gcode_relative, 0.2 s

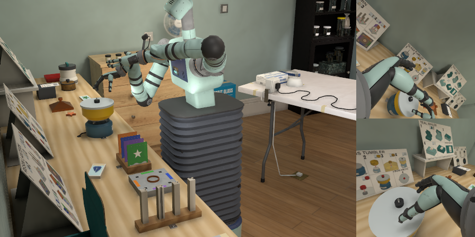R 459 -131 221, 54 40 -74, 62 -78 3, 74, tips 13 -7 104, 17 86 105, 3 73 105. L 432 84 413, 28 -96 -5, -90 -28 33, 81, tips 13 10 103, 18 -89 104, 3 -89 105. Base. Camera 923 1859 783, -38 -86 -34, -91 41 -2

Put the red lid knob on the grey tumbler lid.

T1 G91 G1 X0.0 Y0.0 Z0.0 A0.0 B0.0 C0.0 S80.6
T1 M100 (index) 0.4 1.5 -0.4
T1 M100 (middle) -0.6 2.6 -1.0
